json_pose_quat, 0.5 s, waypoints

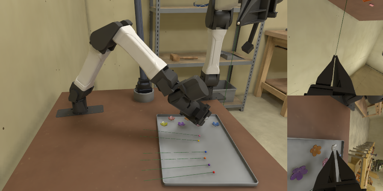R 258 162 40, -15 75 -65, -12 63 76, 9. L 474 109 401, 52 -85 -8, 85 52 2, 4. Camera 881 -198 449, -88 20 -43, 22 98 0
{"right": {"position": [0.258, 0.162, 0.040], "rotation": [0.044, 0.088, -0.903, -0.419], "gripper": 0.009}, "left": {"position": [0.474, 0.109, 0.401], "rotation": [0.594, 0.365, 0.638, -0.327], "gripper": 0.004}}

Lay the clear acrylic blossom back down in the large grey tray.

{"right": {"position": [0.261, 0.166, 0.018]}, "left": {"position": [0.475, 0.110, 0.400], "rotation": [0.592, 0.364, 0.639, -0.328], "gripper": 0.000}}
